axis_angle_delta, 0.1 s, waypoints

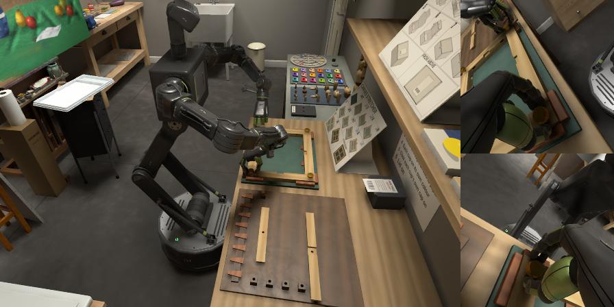R 358 -187 52, 0 0 -100, -100 6 0, 30, tips 16 25 124, 24 70 126, 6 70 125, -10 42 58, -22 40 53. L 347 178 53, 0 1 -100, 1 100 1, 31, tips 15 -24 124, 24 -70 126, 6 -70 126, -10 -41 63, -22 -40 58. Base. Camera 470 -1186 926, -16 77 -61, 98 18 -3

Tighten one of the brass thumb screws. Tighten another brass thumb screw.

right position: 0.2 0.0 0.0; rotation: -0.03 -0.01 1.00 20.0; gripper: 2.9; thumb: -0.1 -0.1 0.0; index: 0.0 0.0 0.0; middle: 0.0 0.0 0.0; ring: 0.0 -0.1 0.7; little: 0.0 0.0 0.3
left position: -0.1 0.0 -0.1; rotation: 0.00 0.00 1.00 20.0; gripper: 3.0; thumb: 0.0 0.0 0.0; index: 0.0 0.0 0.0; middle: 0.1 0.0 0.0; ring: 0.0 0.0 0.2; little: 0.0 0.0 0.0
base: 0.0 0.0 0.0
